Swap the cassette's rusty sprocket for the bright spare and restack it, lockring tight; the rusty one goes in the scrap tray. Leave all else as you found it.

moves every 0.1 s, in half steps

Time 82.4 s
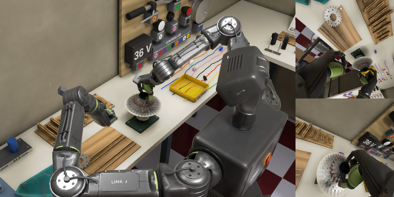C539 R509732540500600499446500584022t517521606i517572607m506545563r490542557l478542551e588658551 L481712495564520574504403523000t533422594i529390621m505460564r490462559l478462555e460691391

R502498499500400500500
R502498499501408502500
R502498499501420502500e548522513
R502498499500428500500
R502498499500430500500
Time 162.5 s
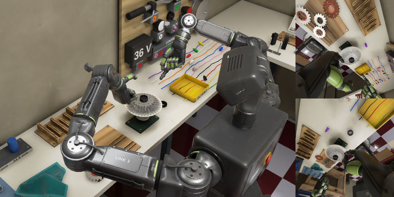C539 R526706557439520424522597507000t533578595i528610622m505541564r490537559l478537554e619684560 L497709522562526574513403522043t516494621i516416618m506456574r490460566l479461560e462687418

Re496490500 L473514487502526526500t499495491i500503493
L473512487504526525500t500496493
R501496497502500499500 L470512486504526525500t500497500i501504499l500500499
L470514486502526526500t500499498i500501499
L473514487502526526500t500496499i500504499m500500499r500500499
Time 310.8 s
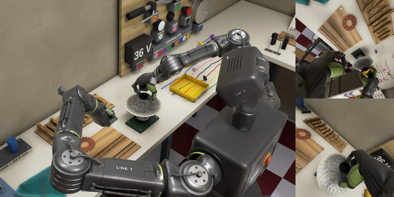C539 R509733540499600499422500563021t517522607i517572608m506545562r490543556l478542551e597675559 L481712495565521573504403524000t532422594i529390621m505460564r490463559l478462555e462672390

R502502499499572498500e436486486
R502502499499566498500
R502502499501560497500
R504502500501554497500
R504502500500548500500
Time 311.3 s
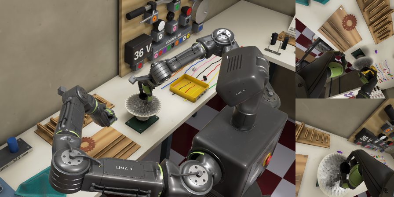C539 R509733539499600500470500595022t513522606i517572607m506545562r490543556l478542551e582673555 L481712495565521573504403524000t532422594i529390621m505460564r490463559l478462555e462672390

R504502500500542500500e466498486
R504502500499536498500
R502500499499526498500
hold
Rt508519493
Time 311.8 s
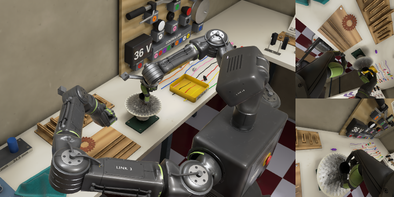C539 R509733539499600500496500600021t511522606i517571607m506545562r490543556l478542551e576673552 L481712495565521573504403524000t532422594i529390621m505460564r490463559l478462555e462672390

hold
Rt508518494i503482493
Rt504509498i501491497
Rt499500500i500500501
Rt500497500i500502500
Rt498496500i499504500
Rt498496501i499504500
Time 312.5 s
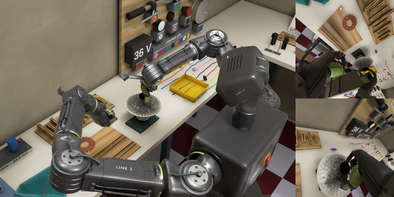C539 R509734539499600500496500600026t510519606i516574607m506545562r490543556l478542551e576673552 L481712495565521573504403524000t532422594i529390621m505460564r490463559l478462555e462672390

Rt500498500
Ri500503500
hold
R503488501 L496490493
R501470502 L487476480
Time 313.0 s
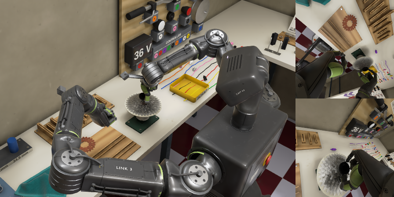C539 R509732539500600500496500600029t510517606i516577607m506545562r490543556l478542551e576672552 L480711494565521573504403524000t532422594i529390621m505460564r490463559l478462555e462672390

R498464496502490499500t502499500m500499503r500498502l500499502 L477466460
R494472488502478499500t504499500m500499506r500499504l500499503 L468466440
R489482483500470500500m500500507r500497504l501497504 L463468429
R487488484500466500500t503500500m500500506r500499505l501499505 L461468426e513502443
R490490485500464500500m500500505r500500504 L461468426e515500447
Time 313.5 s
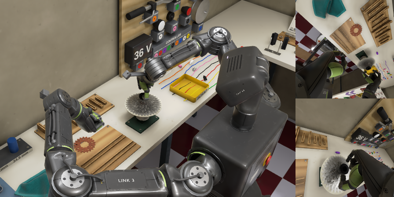C539 R506727536501600500472500596029t515517607i516577607m506544571r490540562l479539557e578670552 L470702476565520574504403523000t532422594i529390621m505460564r490463559l478462555e465672376

R490490485500464500500m500500504r500500504l500500503 L460468424e516504449
R490488485500464500500r500500502 L463468425
R490488485498464501500t501499500r500500502l500500502e513494502 L463468425
R490490485498464501500 L461468426
R490490485500464500500 L461468426
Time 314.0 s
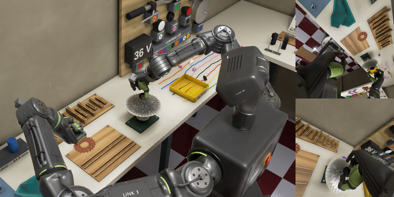C539 R503724532501600500442501581029t516516607i516577607m506544574r490541566l478539560e581669553 L459694455565520574504403523000t532422594i529390621m505460564r490463559l478462555e469674363

R488490486500466500500 L464468426
R488490486498466501500 L465470428
R491492487498472501500 L468474440
R494492489501478502500 L476478454
R499494494501486502500 L488486472
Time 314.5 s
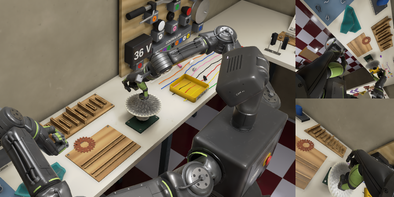C539 R499722529501600500423500564029t516516607i516577607m506544574r490541566l478539560e584670554 L450688440565520573504403523000t532422594i529390621m505460564r490463559l478462555e472676358

L498492488
hold
hold
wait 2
R503498501 L504498503
L505498504
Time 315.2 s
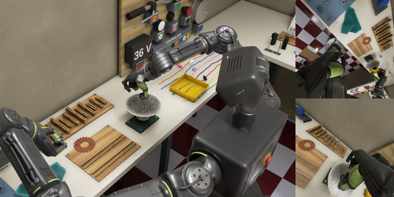C539 R499722528500600500422500562029t516516607i516577607m506544574r490541566l478539560e584670555 L449687438565520573504403523000t532422594i529390621m505460564r490463559l478462555e472676358

L506498503
hold
hold
R484502490500492500500t500502500i500498501
R465506480500482500500t500503500i500497500l501500499
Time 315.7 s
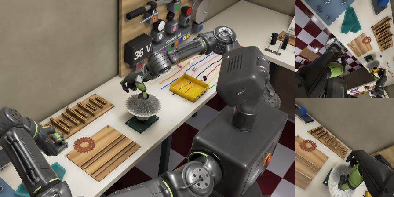C539 R497723527501600500419500559028t516517607i516576608m506544574r490541566l478539560e583670554 L450687439565520573504403523000t532422594i529390621m505460564r490463559l478462555e472676358

R443508469500474500500t500502500i500499500l501500500e455504483
R429510463500468500500e445506477 Le502492499
R422512459498464501500e439514473
R421512458498462501500
R419512457498462501500
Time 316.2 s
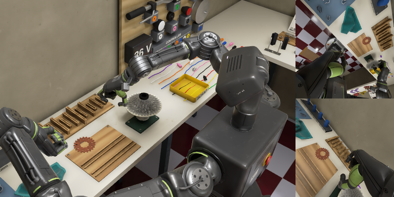C539 R476726516502600500405502530026t516519607i516576607m506544574r490541566l479539560e568673548 L450687438565520573504403523000t532422594i529390621m505460564r490463559l478462555e472675358

R419512457501462502500
R419512457501462502500
R420514459499462503500
R420524459499462503500
R422538459498464501500
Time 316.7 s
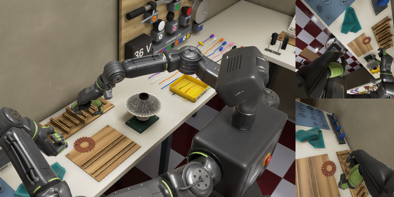C539 R453732505502600500400502495026t516519607i516576607m506544574r490541566l479539560e550682535 L450687438565520573504403523000t532422594i529390621m505460564r490463559l478462555e472675357

R434560465498470501500
R450582474499478503500e457556439
R473594487501486502500
R490594494501494502500
R499580498
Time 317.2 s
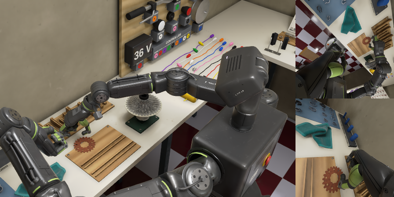C539 R443755500502600500402502480026t516519607i516576607m506544574r490541566l479539560e540697521 L450687438565520573504403523000t532422594i529390621m505460564r490463559l478462555e472675357

R503558501
R504530500
L503498501
hold
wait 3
R504496500
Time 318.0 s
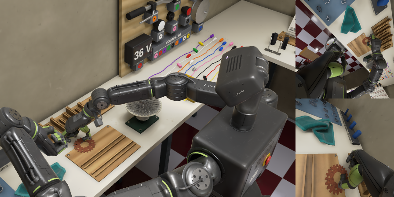C539 R443761500501600500402501480026t516519607i516576607m506544574r490541566l479539560e540702519 L450687439565520573504403523000t532422594i529390621m505460564r490463559l478462555e472675358

hold
hold
hold
R503510501500504500500
R501524502501508502500
R501526502501508502500
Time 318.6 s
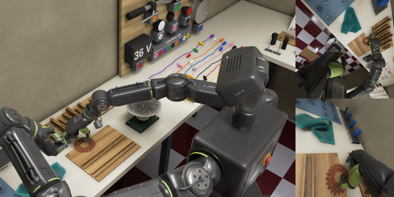C539 R443764500501600501402501483026t516519607i516576607m506544574r490541566l479539560e540704519 L450687439565520573504403523000t532422594i529390621m505460564r490463559l478462555e472675358

R502518504500506500500
R504510503500504500500
R503506501
R503504501
R504504498
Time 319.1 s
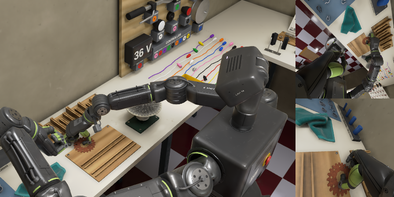C539 R442767500501600501401501486026t516519607i516576607m506544574r490541566l479539560e540705518 L450687439565520573504403523000t532422594i529390621m505460564r490463559l478462555e472675358

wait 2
Rt501499500
hold
Rt501504500i500495500
hold
Ri500495500
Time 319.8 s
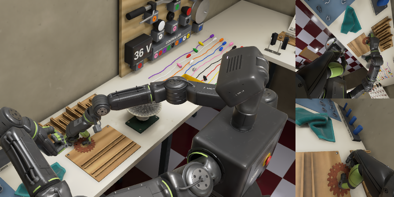C539 R442768500501600501401501486023t516520606i517573607m506544574r490541566l479539560e540706518 L450687439565520573504403523000t532422594i529390621m505460564r490463559l478462555e472675358

R503500501i501495500
Rt501502500i501495500
Ri501495500
Rt501504500i500495500
Ri500495500
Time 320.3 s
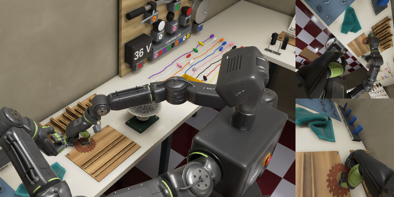C539 R442768500501600501401501486016t517524606i518565608m506544574r490541566l479539560e540706518 L450687439565520573504403523000t532422594i529390621m505460564r490463559l478462555e472675358

Rt500504501i500495501
Rt500502500i500498499
Rt501508497i502492495m500500498r500500498l500500498
Rt501513494i503487492m500500497r500500497
Rt501514494i503485491m500500497r500500497l501500497
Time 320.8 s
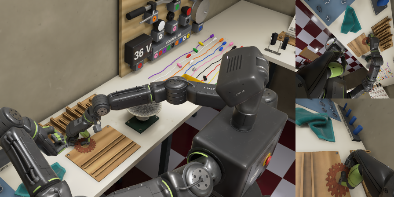C539 R442767500501600501401501486013t518526606i518564608m506544573r490541565l479539559e540706518 L450687439565520573504403523000t532422594i529390621m505460564r490463559l478462555e472674358

Rt501515493i503483491m500500497r500500497
Rm500500497r500500497l501500498
Rm500500497r500500497l500500498
hold
Rt500515493m500500497r500501497l500500498
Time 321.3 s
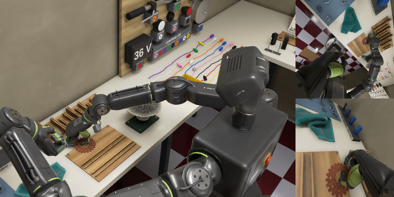C539 R442767501501600501401501486012t518527607i521564608m506544568r490540560l479539555e540706518 L450687439565520573504403523000t532422594i529390621m505460564r490463559l478462555e472675358

R504494498
R504484498m500500497r500501498l500501498
R503468501
R504450500i499484491m500501498r499501499l500501499e497470508 L504496500
R505428502e499456512
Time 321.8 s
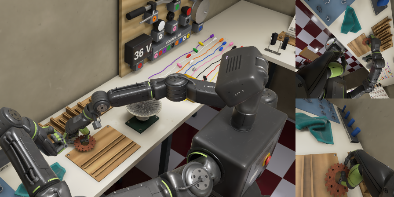C539 R442761500501600501401501486012t518527608i518563608m506544564r490542557l479540552e540702520 L450687439565520573504403523000t532422594i529390621m505460564r490463559l478462555e472675358

R504412500t500512493i502487493l500501499e497450508
R505398502t500509495i502490496m500500501l500501500e497446506
R510396506500502500500t499506496i501493497m500499502r500500501l500500501e503446510 Le499498503
R519398515500506500500t499503497i501495498m500499504r500500503l501499502e512446519
R534406527500510500500e524446533
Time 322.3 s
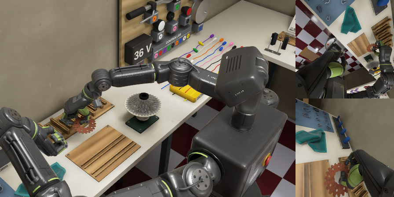C539 R444736502501600501401501488012t518527608i518563608m506544565r490542558l478541553e542687525 L450687439565520573504403523000t532422594i529390621m505460564r490463559l478462555e472674358

R554420544500518500500m500500503r500499503l501499503
R572444555500524500500
R578468563500528500500m500500502r500499502
R582486566500528500500e567478560
R583496567499528498500e571478553
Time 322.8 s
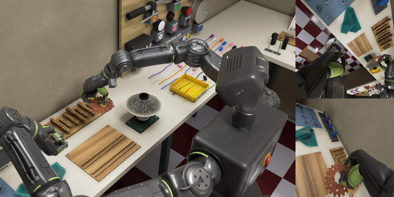C539 R462723517500600501401500510012t518527607i518564608m506544569r490541562l479540556e559676542 L450687439565520573504403523000t532422594i529390621m505460564r490463559l478462555e472674358

R583498567499530498500
R584498566500530500500
R585498568502528499500
R584498569499528498500
R583498567499530498500e573494527
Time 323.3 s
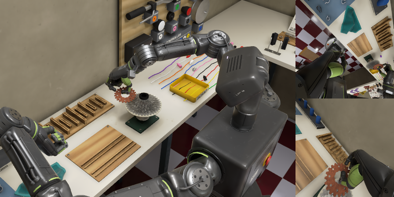C539 R482723533500600501406500535012t518527607i518564608m506544569r490541562l479540556e580674554 L450687439565520573504403523000t532422594i529390621m505460564r490463559l478462555e472674358

R583498567502530499500e573494523
R582498566502528499500e576496519
R583498567500528500500
R584496569499530498500t498503497i501495498m500500501
R583498567499530498500
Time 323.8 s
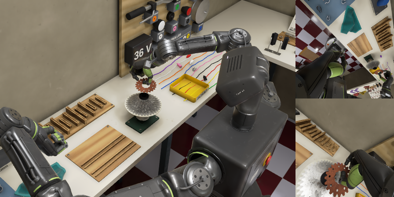C539 R505723552500600500420500560012t518527607i518564608m506544569r490541562l479540556e601674559 L450687439565520573504403523000t532422594i529390621m505460564r490463559l478462555e472674358

R582498566500528500500m500500499
R583498567500528500500m500500499e570506500
R583496567502530499500e568504496
R585496568502530499500e569508493
R583498567500530500500
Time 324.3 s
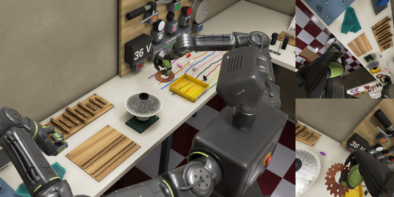C539 R527723571500600501439499580012t517527607i518564608m506544569r490541562l479540556e621677559 L450687439565520573504403523000t532422594i529390621m505460564r490463559l478462555e472674358

R582498566500530500500
R583500567500528500500
R583504567500528500500
R579514565500528500500m500500501
R577532561499528498500
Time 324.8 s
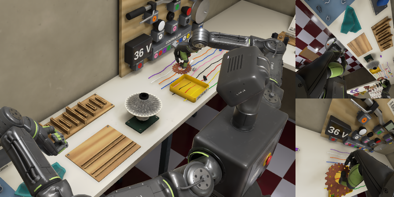C539 R552724591499600500466500594012t517527607i518564608m506544569r490541562l479540556e637682556 L450687439565520573504403523000t532422594i529390621m505460564r490463559l478462555e472674358

R569550554501526497500
R554570542502520499500
R538582530501514502500
R523584517e504508495
R511576508500504500500e497508504
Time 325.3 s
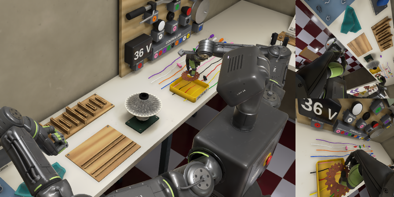C539 R565744602500600500482500598012t517527607i518564608m506544570r490541562l479540556e643687554 L450687439565520573504403523000t532422594i529390621m505460564r490463559l478462555e472674358

R503556501e493510504
R503542496e495506503
R502520499
hold
hold
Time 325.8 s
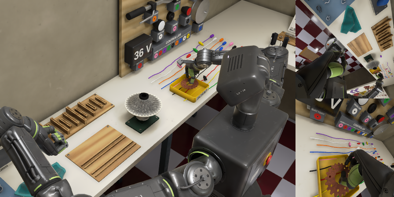C539 R565754602500600500483500599012t517527607i518564608m506544570r490541562l479540556e641689554 L450687439565520573504403523000t532422594i529390621m505460564r490463559l478462555e472674358

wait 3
R499498498
R498498496
hold
hold
R502496499
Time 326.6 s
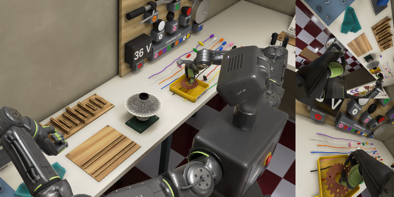C539 R565754602500600500483500599012t517527607i518564608m506544570r490541562l479540556e641689555 L450687439565520573504403523000t532422594i529390621m505460564r490463559l478462555e472674358

R502500499
R504516498
R505534497
R506544495
R504546495
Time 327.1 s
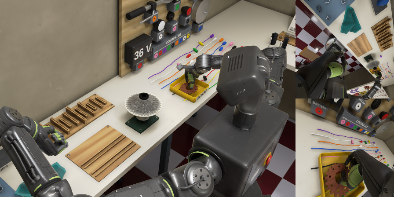C539 R566762602500600500483500599012t517527607i518564608m506544570r490541562l479540556e640690555 L450687439565520573504403523000t532422594i529390621m505460564r490463559l478462555e472674358

R504538495498500501500
R504524498
R502514499
R502510499
hold
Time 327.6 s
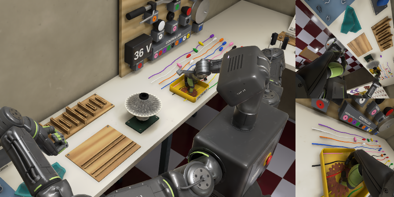C539 R566768601499600500483500598012t517527607i518564608m506544570r490541562l479540556e639692555 L450687439565520573504403523000t532422594i529390621m505460564r490463559l478462555e472674358

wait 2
Rt499501499i500497499
Rt500501500i500499500
Rt500498500i500502500
Rt500495501i500505500
Rt499490501i499512500m500500501r500500501l500500501
